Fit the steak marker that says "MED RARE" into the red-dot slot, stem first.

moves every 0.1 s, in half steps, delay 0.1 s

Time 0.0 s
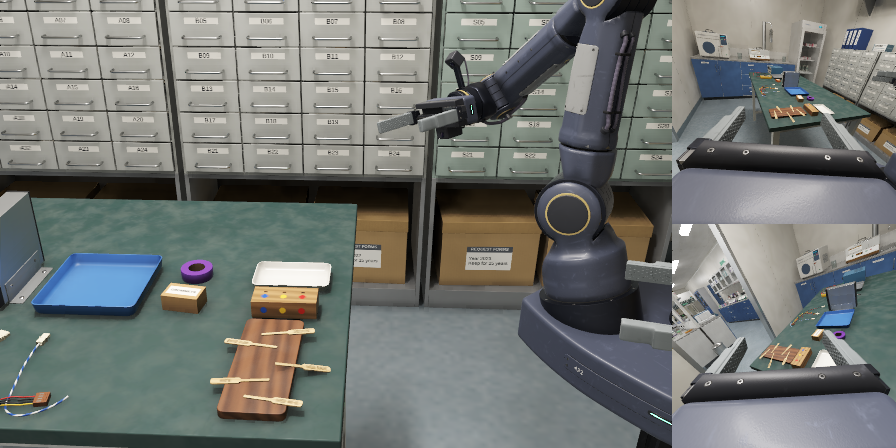C526 R526591533417507445449529581110e604533516 L574594402408507539539499592110e678537405

hold
R497502489
R489508474501500499500
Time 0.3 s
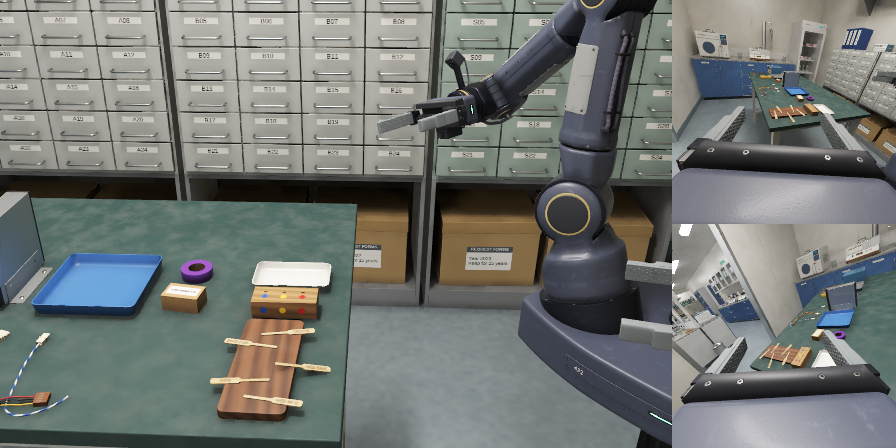C526 R526592532417507445449529581110e604533516 L574594402408507539539499592110e678537405

R480516456504502496500
R475522441507504493500
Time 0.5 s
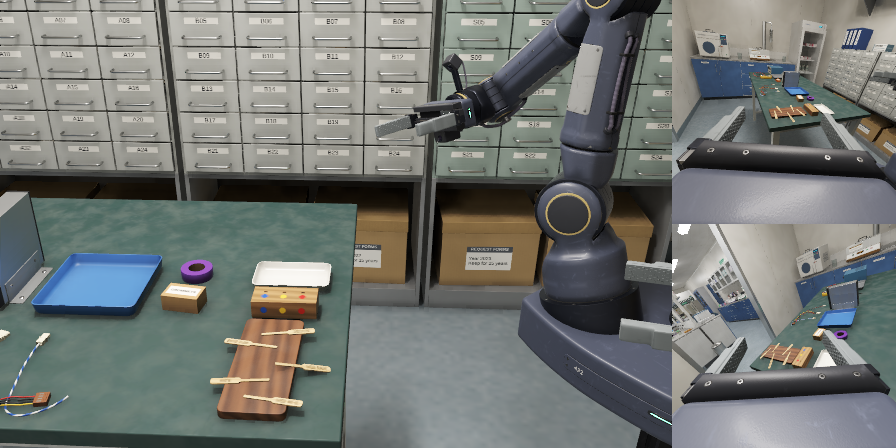C526 R523593527417509446450529582110e607533515 L574595402408507539539499592110e678537405

R469530427511506488500
R464538414516508482500
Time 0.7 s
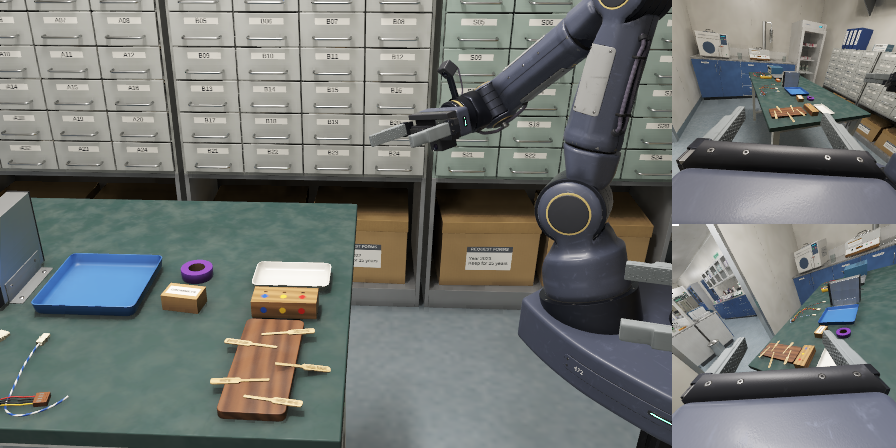C526 R520596519416514448453528584110e612534513 L574595402408507539539499592110e678537405

R461546409520510478500
R462550410520510478488
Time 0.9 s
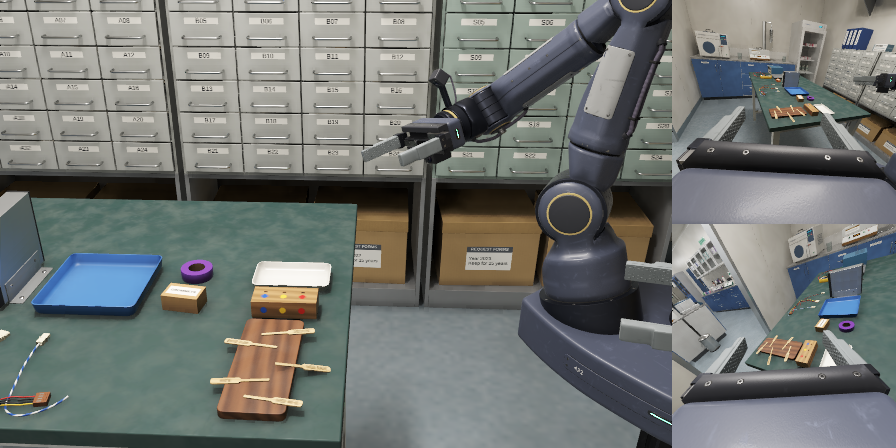C526 R515601509416525452458525587110e617535512 L574595402408507539539499592110e678537405

R462554413518510476500e499500504
R463556416517510478467e471494512
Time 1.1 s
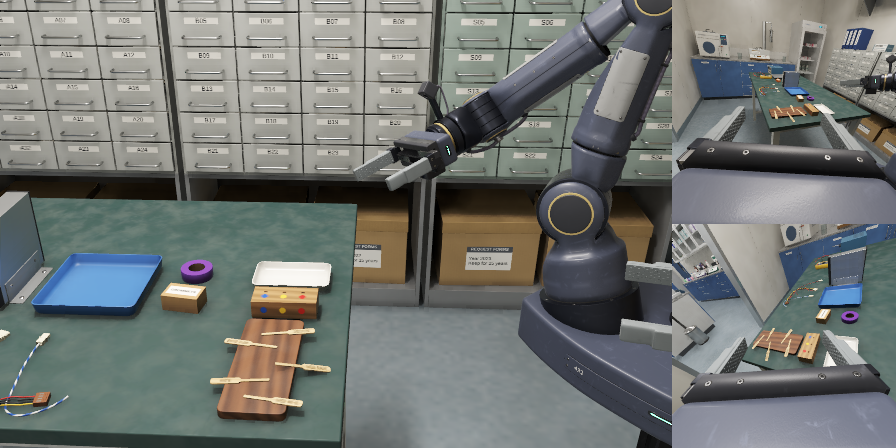C526 R511607500417535457463522590110e617535512 L574595402408507539539499592110e678537405

R467552423517510481500e454492513
R475544441515506484500e452492503
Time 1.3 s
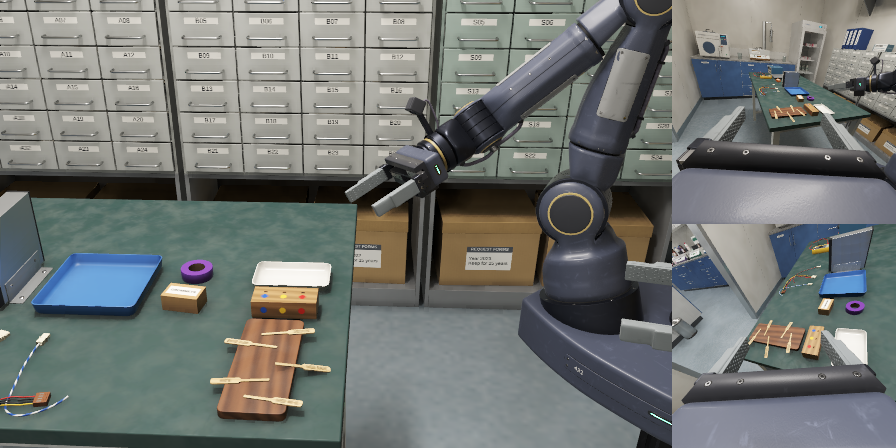C526 R507613491418544463468519593090e612534514 L574595402408507539539499592110e678537405

R479538449512506487500e447492490 L501498501
R480538453511506488476e446494476
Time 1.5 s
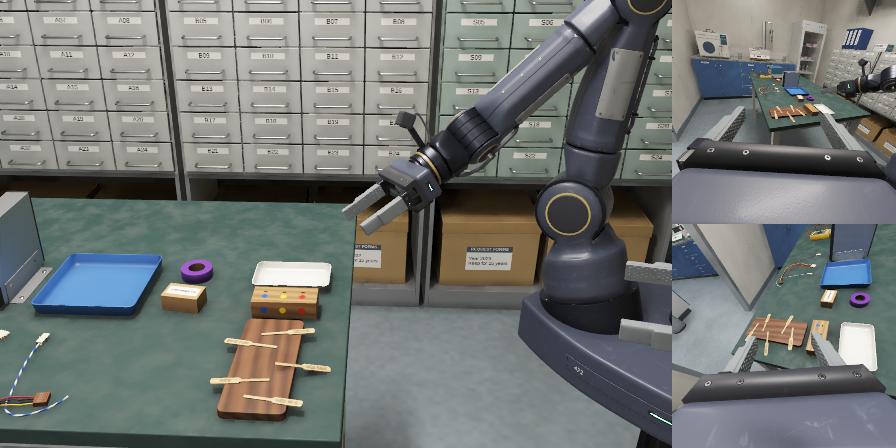C526 R505617485420550467471516594077e606533513 L574595402408507539539499592110e678537405

R482536457511504488500e450494463
R482536457509504487500e452498446
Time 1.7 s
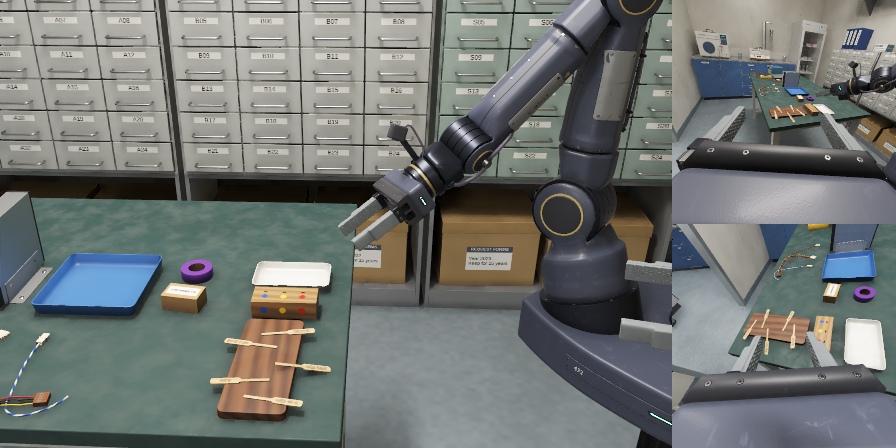C526 R502622481422555471474513596053e601532509 L574594402408507539539499592110e678537405

R482534457509504487500
R480544453512506487478
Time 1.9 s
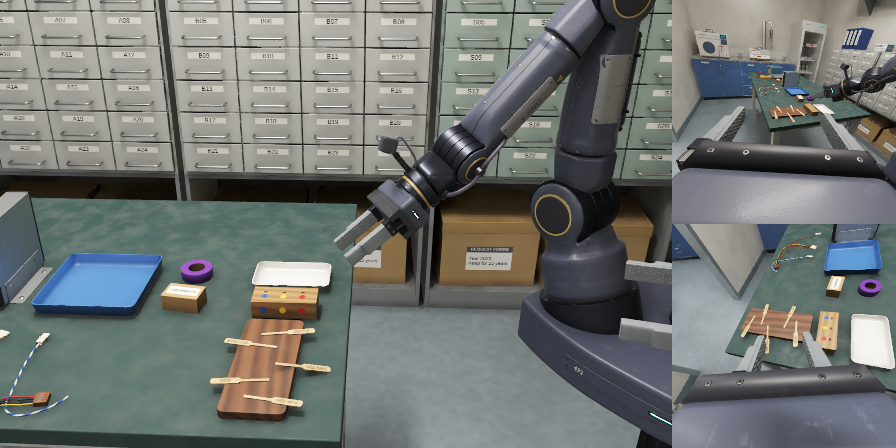C526 R500626476424560474476511596053e596532501 L574594402408507539539499592110e678537405

R478554446515506484500e458518390
R477564442516508479485e454528392
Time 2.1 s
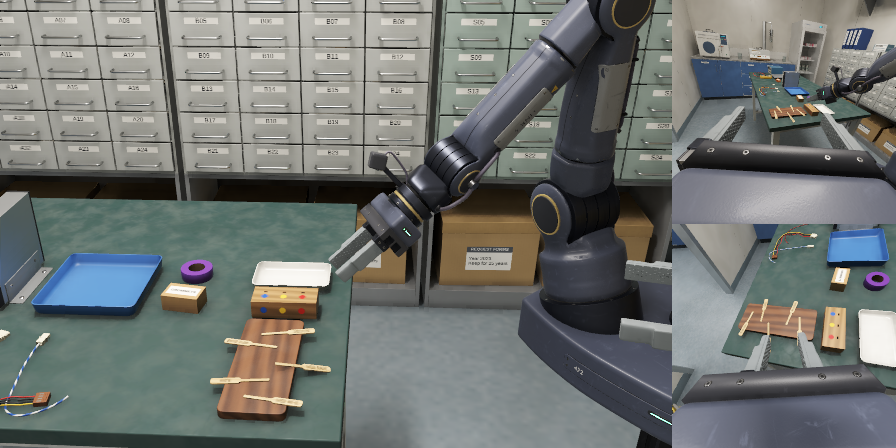C526 R498632470427566480479507598031e591534489 L574594402408507539539499592110e678537405

R477572442516508479500e447536400
R480572447512506484500
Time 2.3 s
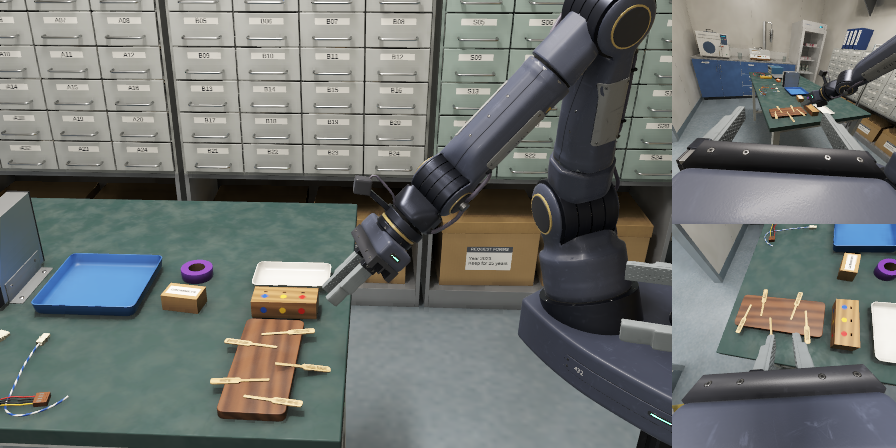C526 R495640464432572487483502599024e586538477 L574594401408507539539499592110e678537405

R487552467507502493500
R492530482e490530445
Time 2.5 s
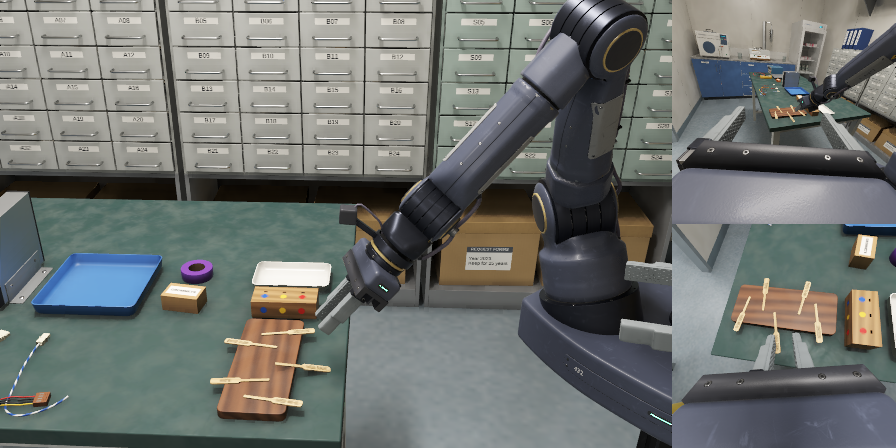C526 R493646460435575490485500599024e581542470 L573595401408507539539499592110e678537405

R498522487e506534436
R498526487500500497500e509540433
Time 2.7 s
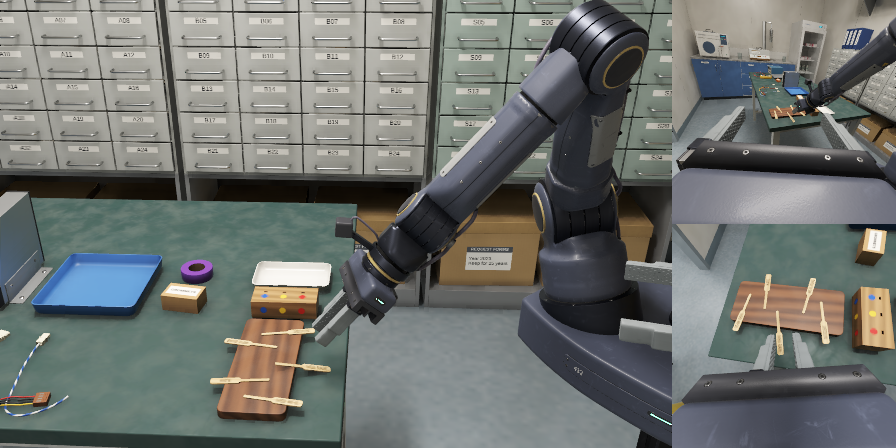C526 R492649458435575490484500599024e582546463 L574594402408507539539499592110e678537405

R497526489e508542437
R498526493e509544441
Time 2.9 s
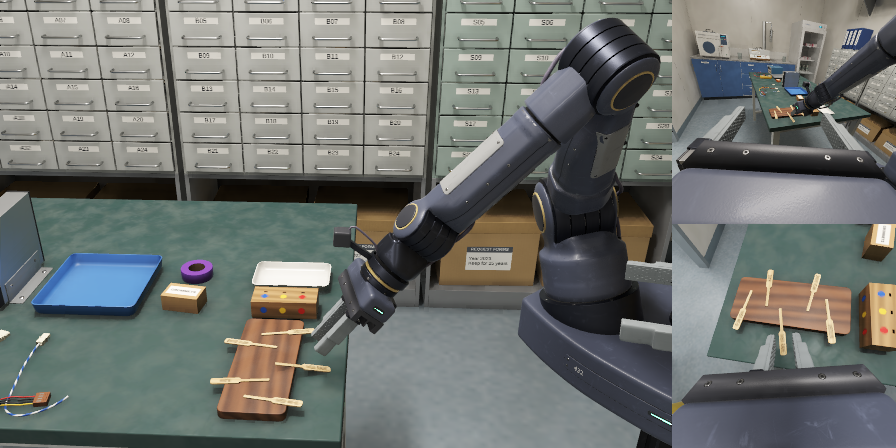C526 R492652457435576490484500599024e583550456 L574595401408507539539499592110e678537405

R500514497e508532458
R500504500e505514483
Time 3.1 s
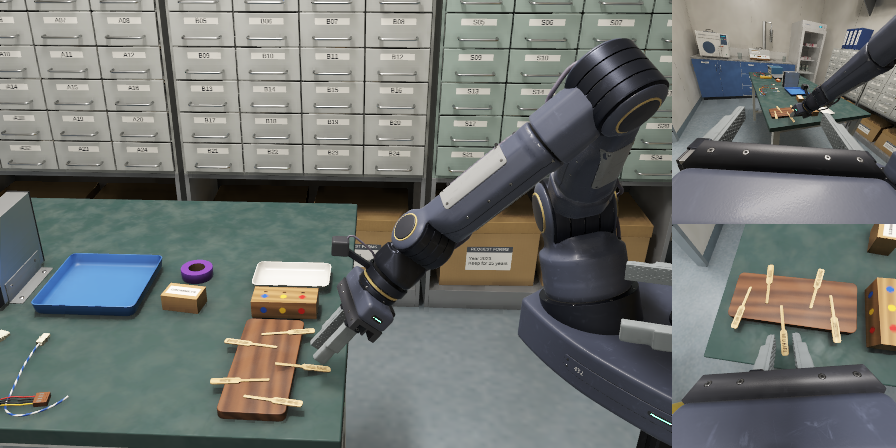C526 R491654456435576490484500599024e584554451 L574594401408507539539499592110e678537405

Re500502497
hold
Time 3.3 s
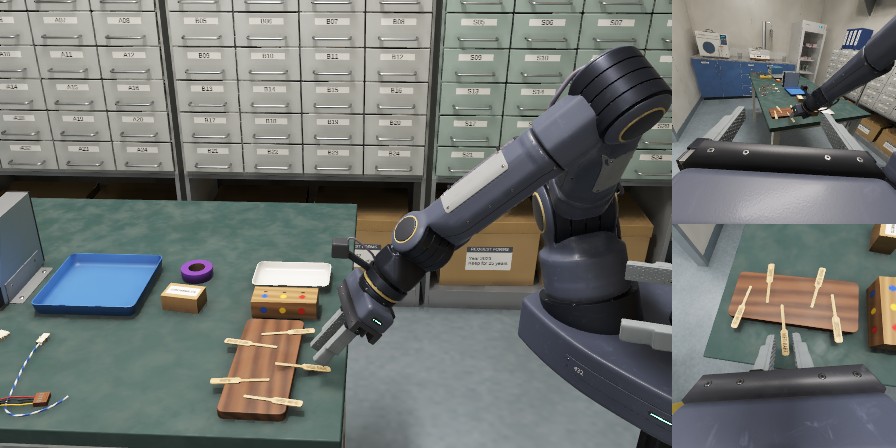C526 R491654456435576490484500599024e584555451 L574594401408507539539499592110e678537405

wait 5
R503498503
hold
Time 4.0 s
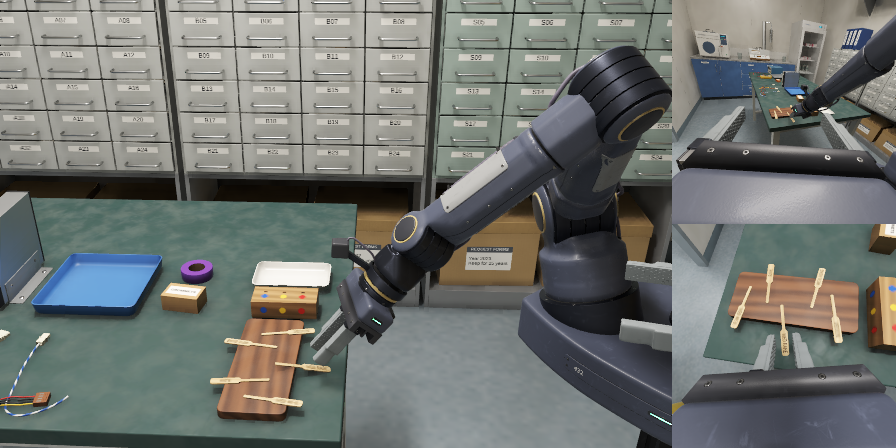C526 R491654456435576490484500599024e584554451 L574594401408507539539499592110e678537405

hold
hold
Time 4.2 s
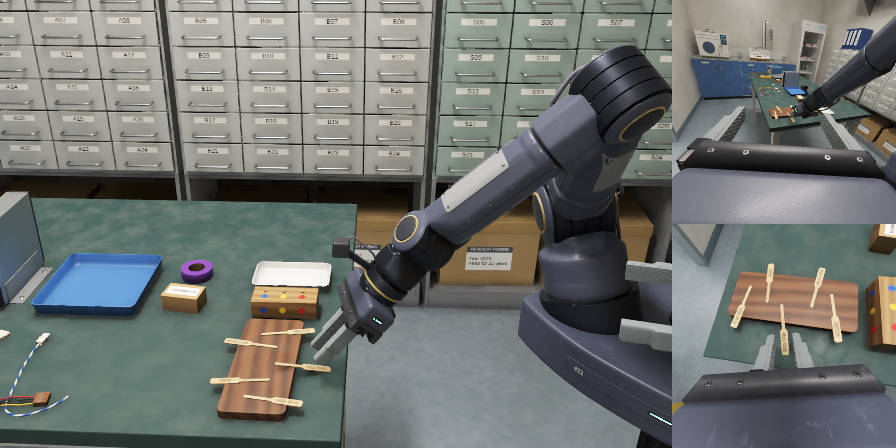C526 R492654456435576490484500599024e584554451 L574594401408507539539499592110e678537405

R500500503
R500504503
R500508503
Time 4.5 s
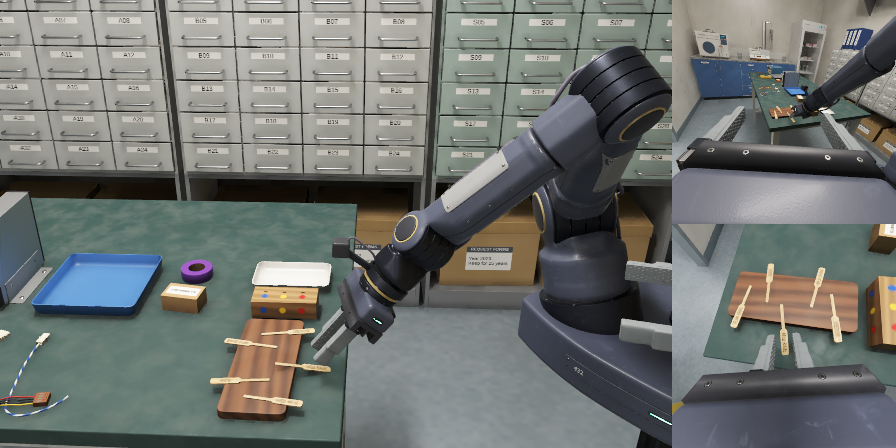C526 R492654456435576490484500599024e584555450 L574594402408507539539499592110e678537405

R501508501
R500508500e507522477
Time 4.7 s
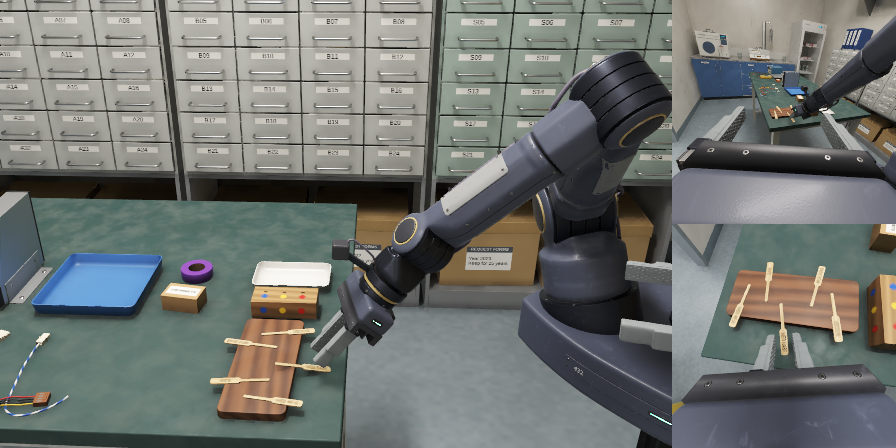C526 R492655456435576490484500599024e584556449 L574594401408507539539499592110e678537405

R500508500
R501508501
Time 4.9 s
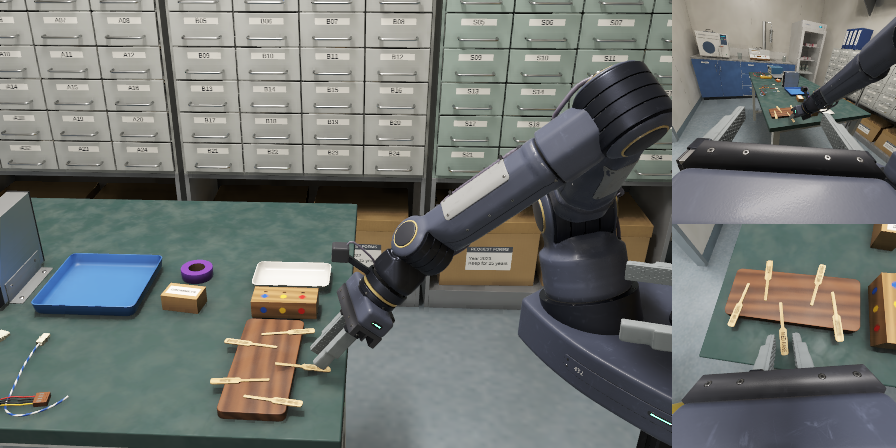C526 R492657456435576490484500599024e585559446 L574595401408507539539499592110e679538405

R500508503e506524476
R500508503e508528473
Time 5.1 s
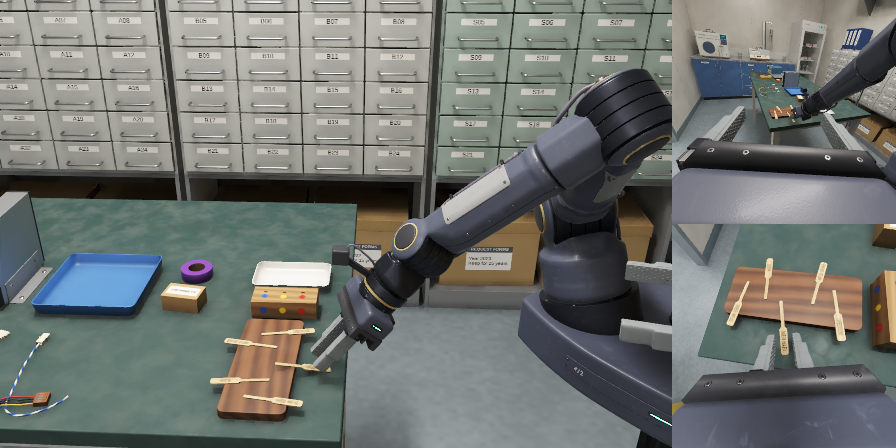C526 R491657456435576490485500599024e585561444 L574594402408507539539499592110e679537405

R501506501
R501504501
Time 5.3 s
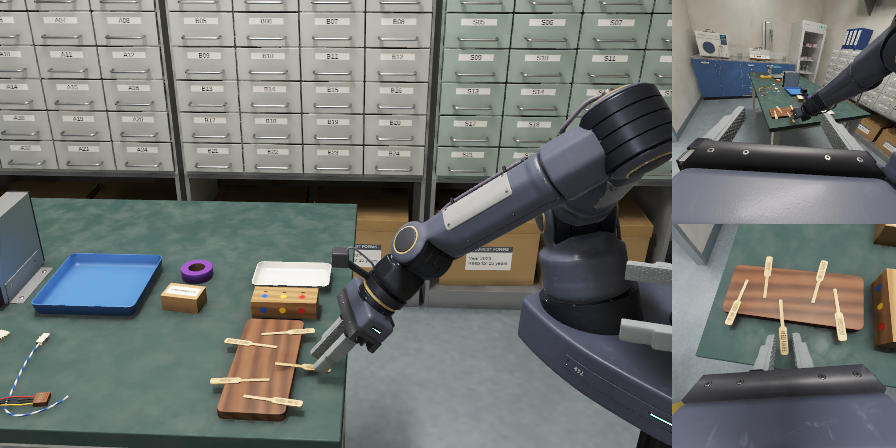C526 R491658456435576490484500599024e586564442 L574595401408507539539499592110e679537405

R501504501e504514487
hold
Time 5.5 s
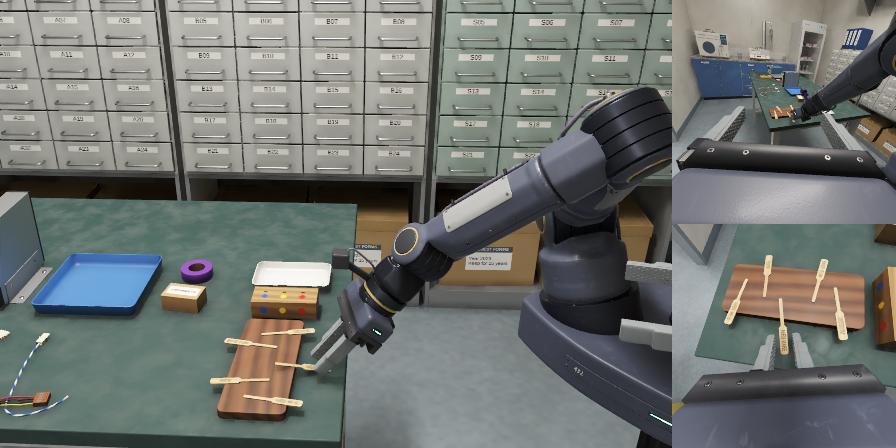C526 R492659456435576490484500599024e586565441 L574594402408507539539499592110e678537405

R501502501
R500502503
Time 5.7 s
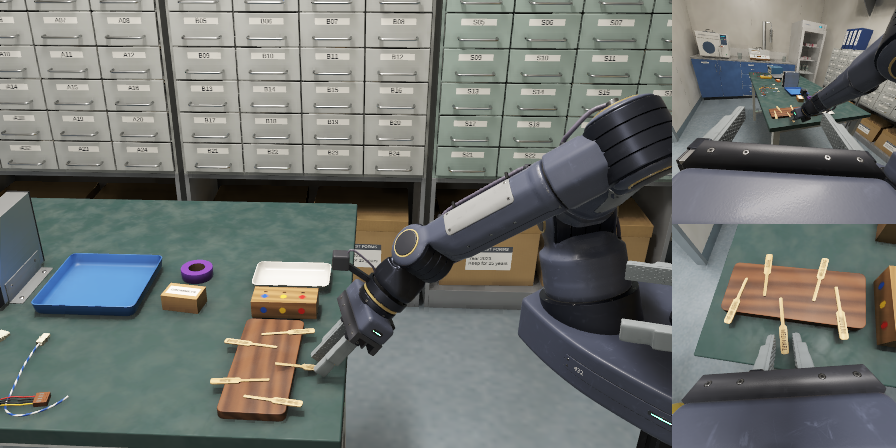C526 R492659456435576490484500599024e586566440 L574594401408507539539499592110e678537405

R500502503e504516490
R501502501e506518487
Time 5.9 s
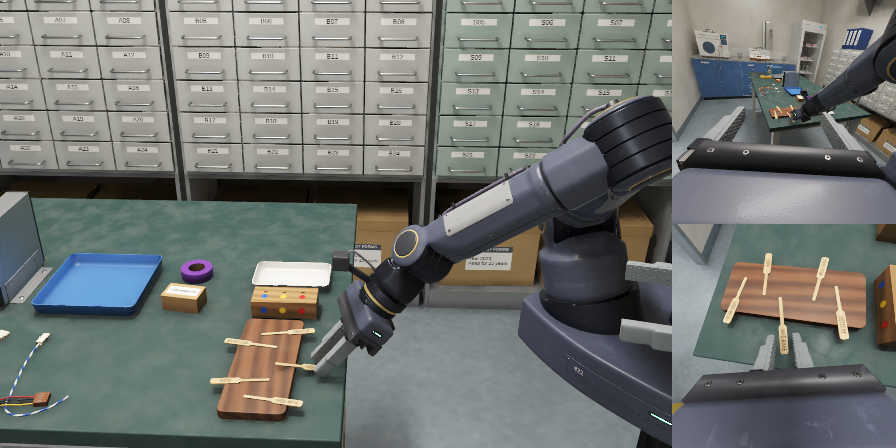C526 R491659456435576490485500599024e587567439 L574595401408507539539499592110e678537405

R501504501e504514490
hold
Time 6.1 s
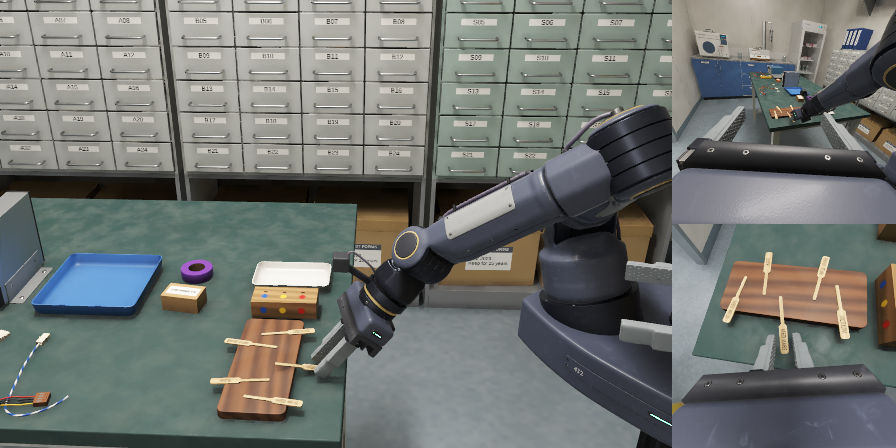C526 R492660456435576490484500599024e587569438 L574594401408507539539499592110e679537405

R500502503
R500502500
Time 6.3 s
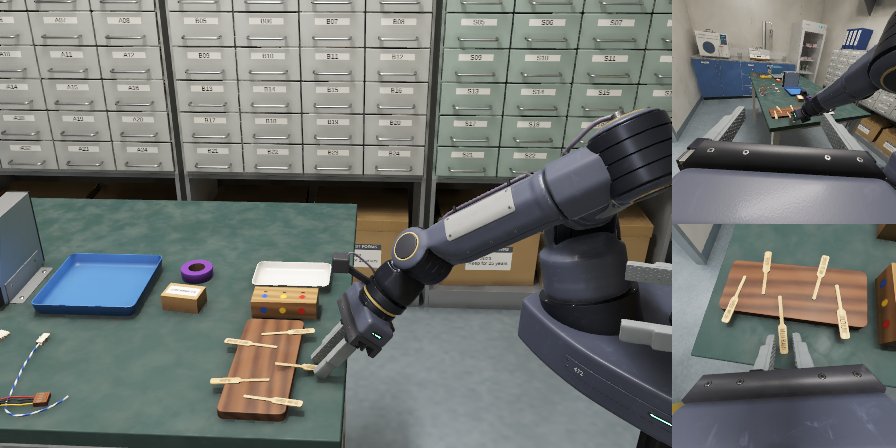C526 R492660456435576490484500599024e587569438 L574594401408507539539499592110e679538406

R500504500e504516487
R501500501e500500500
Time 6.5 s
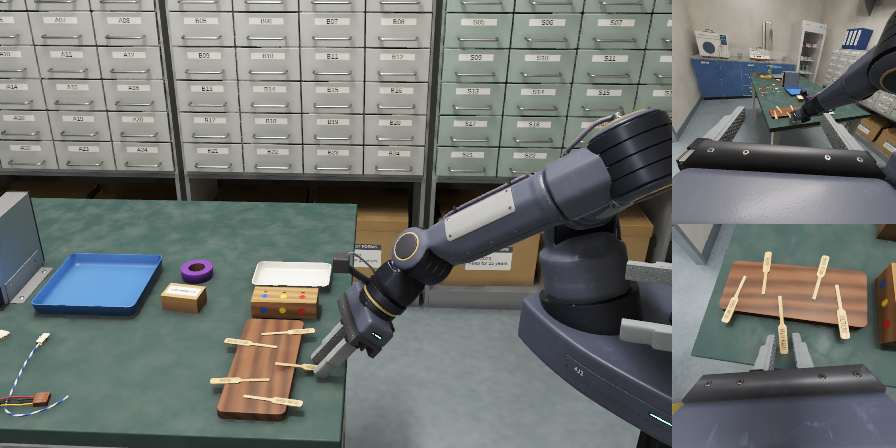C526 R492660456435575490485500599024e587570437 L574594402408507539539499592110e679537405

hold
hold
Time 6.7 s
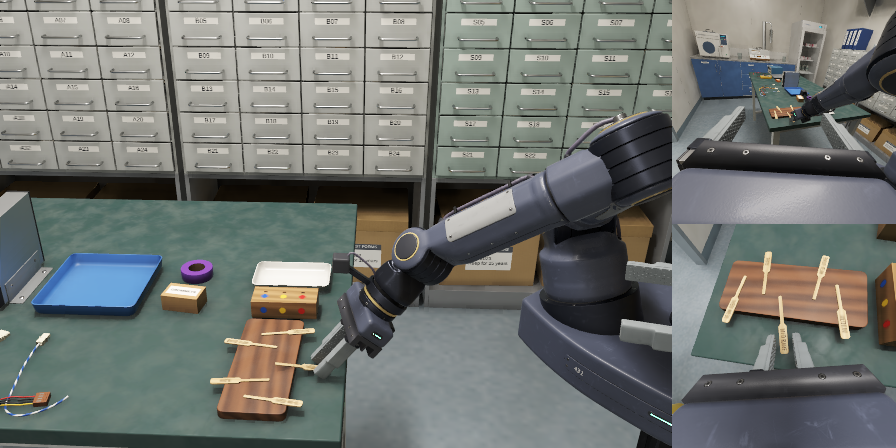C526 R492660456435576490484500599024e587569438 L574595401408507539539499592110e679538405

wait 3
R500498503500500500476
hold
hold
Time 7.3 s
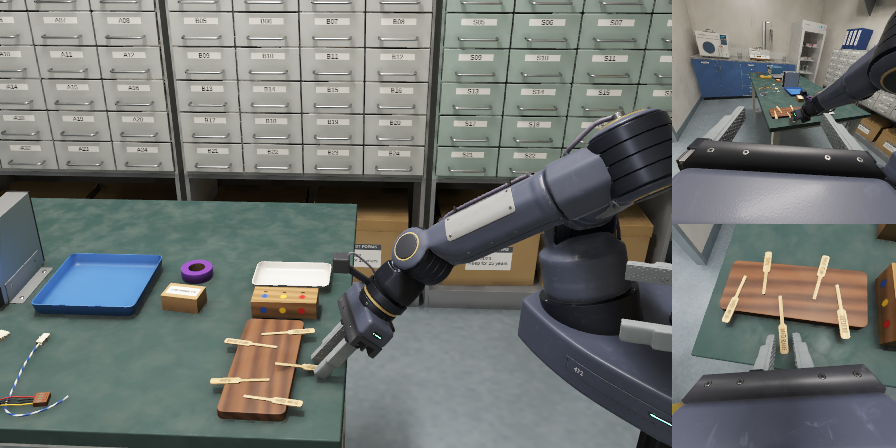C526 R492660456435576490484500599024e587569438 L574594401408507539539499592110e679538406

R500500500
hold
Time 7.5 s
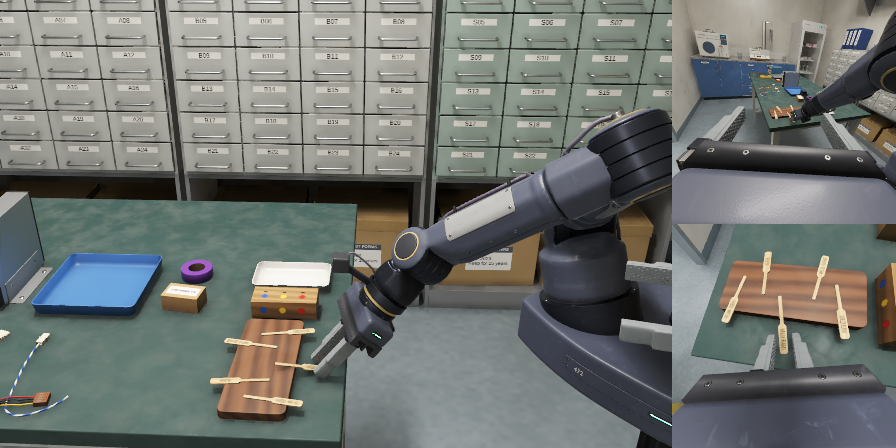C526 R492660456435576490484500599012e587569438 L574594401408507539539499592110e679538406

hold
hold
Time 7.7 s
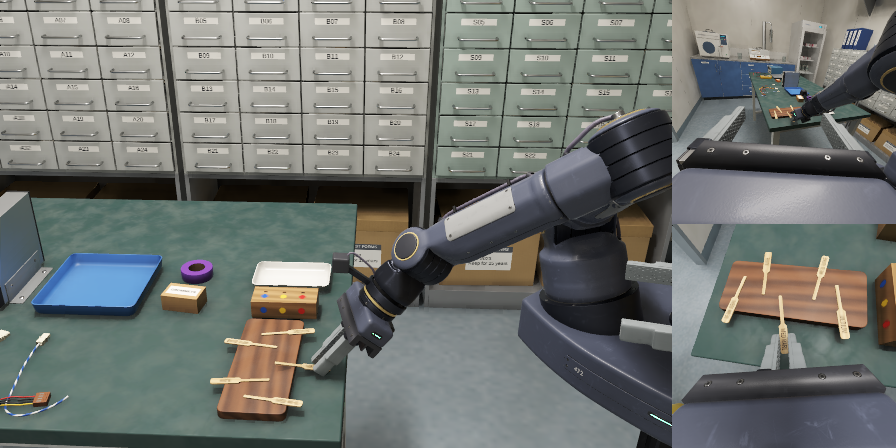C526 R491660456435576490484500599011e587569438 L574594401408507539539499592110e679538406

hold
R501488501
R500474503
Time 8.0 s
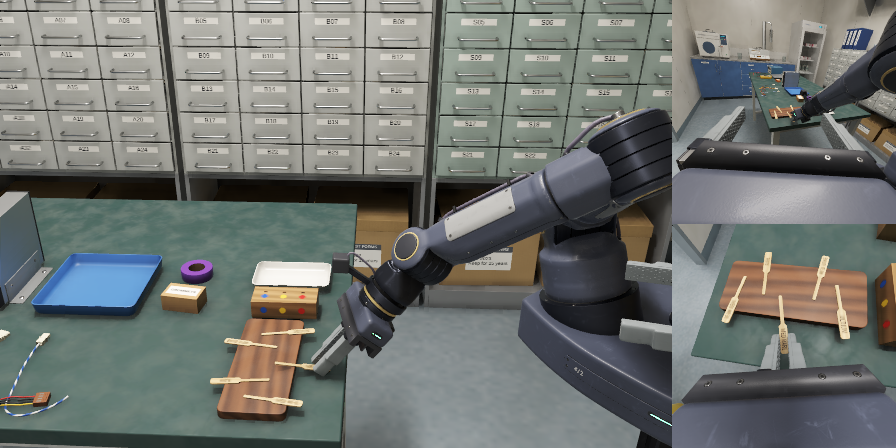C526 R492659456435576490484500599011e587568438 L574595401408507539539499592110e679538405

R499458504499502501500
R496444504496504504500
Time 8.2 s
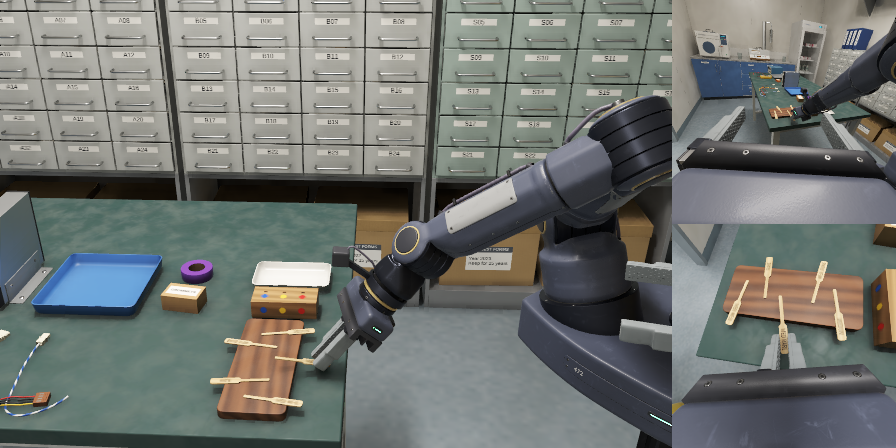C526 R491655456435575490485500599011e588563442 L574594401408507539539499592110e679538406

R492432506492508509500
R488426511485514514500
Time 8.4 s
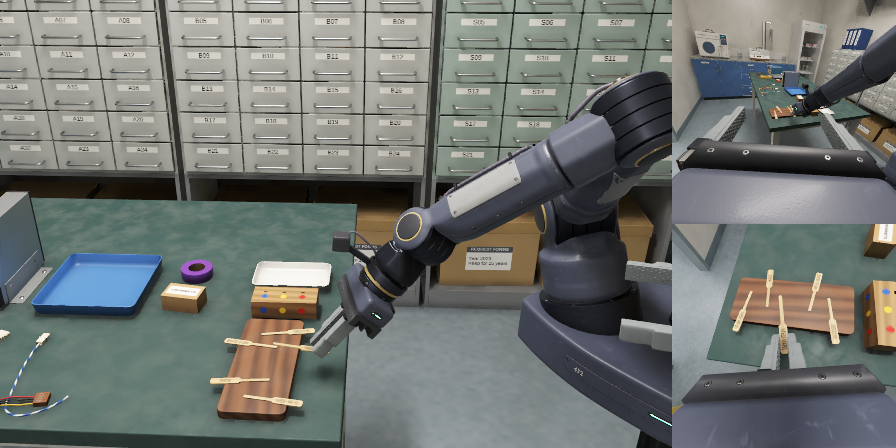C526 R491648457432573490487502599011e590557447 L574594401408507539539499592110e679538406

R485430511481520518500
R484436512480524520500
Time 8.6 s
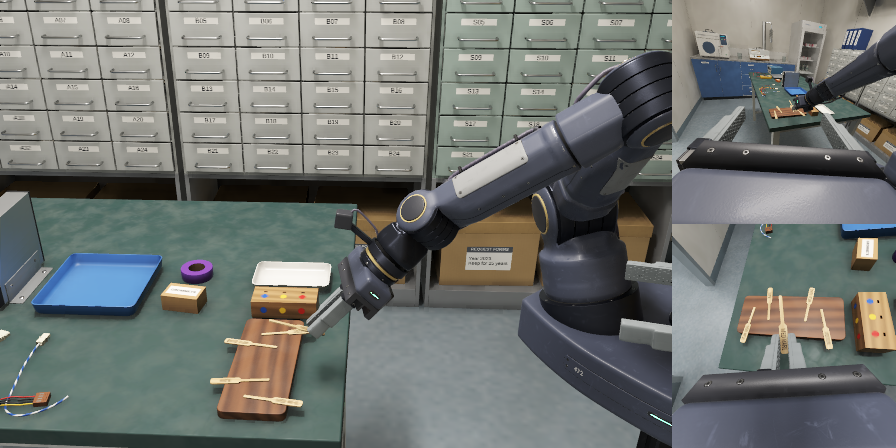C526 R489640458427568490494509599011e594555449 L574594402408507539539499592110e679538405

R482440514478524518500
R481446515478524515500
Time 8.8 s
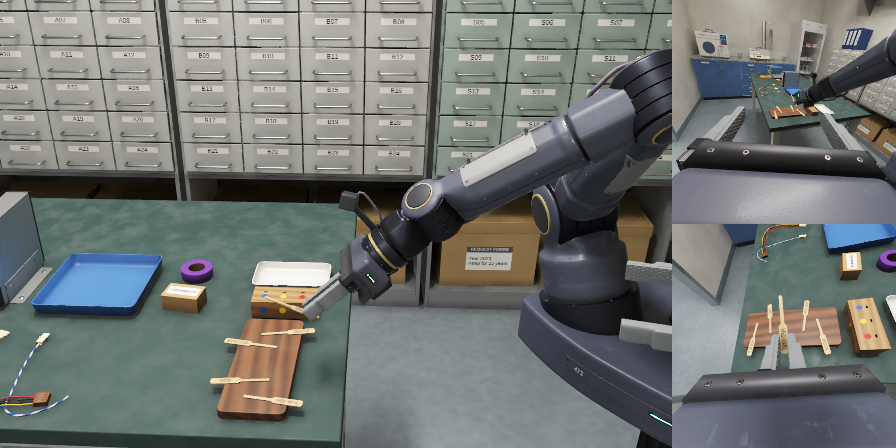C526 R487634459422562491502517599011e597555449 L574594401408507539539499592110e679538405

R478450518477526514500
R479452521477526514500
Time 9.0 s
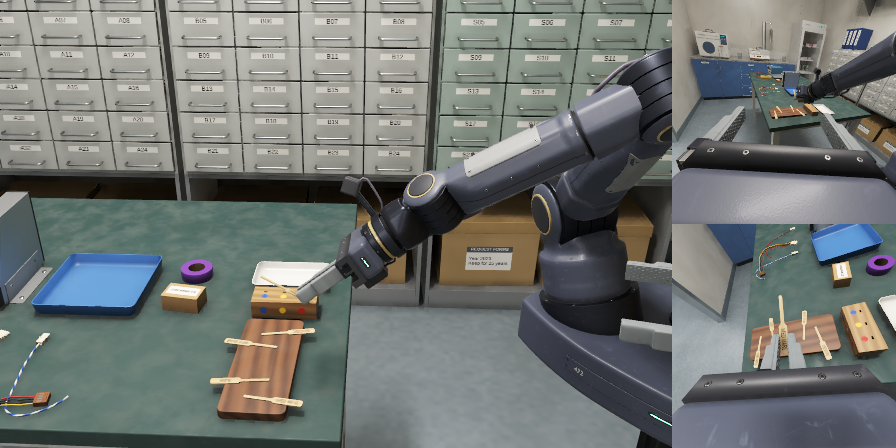C526 R485628461418557494511526596011e598554450 L574594401408507539539499592110e679538405

R479456524477526511500
R480460522476526508500
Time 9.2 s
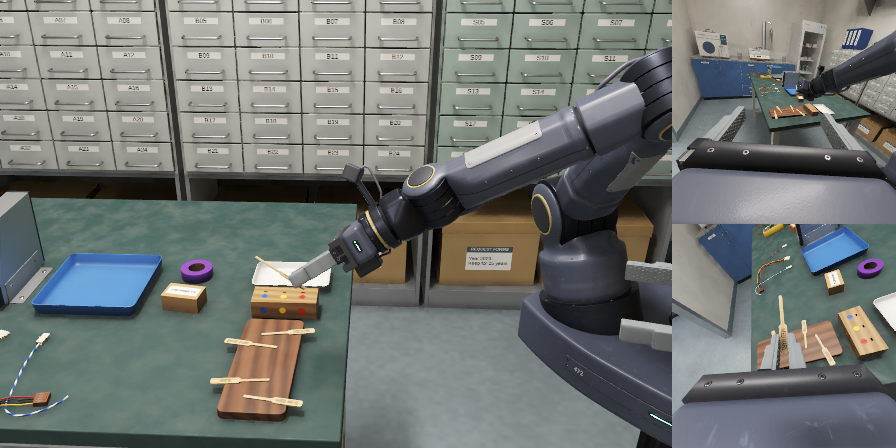C526 R482624463415553497519535592011e598553451 L574594401408507539539499592110e679538405

R479462524475528507500
R480466525476526506500
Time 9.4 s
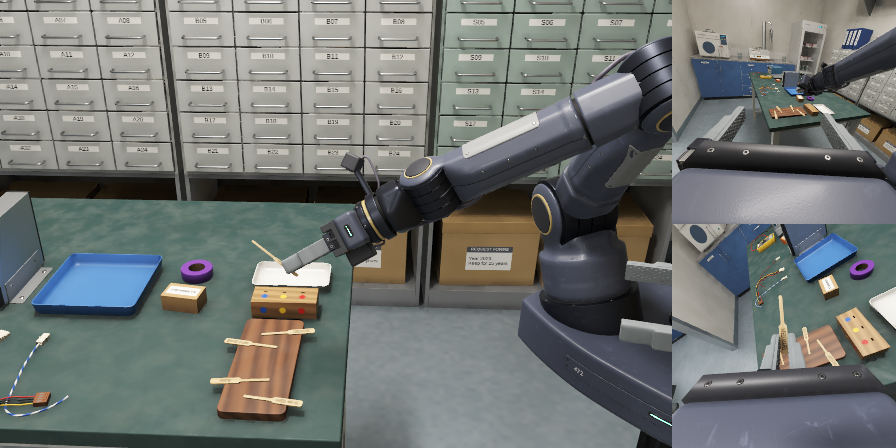C526 R480619466414551501527544586011e597551454 L574594401408507539539499592110e679538405

R480470528475526501500
R482472529473526500500
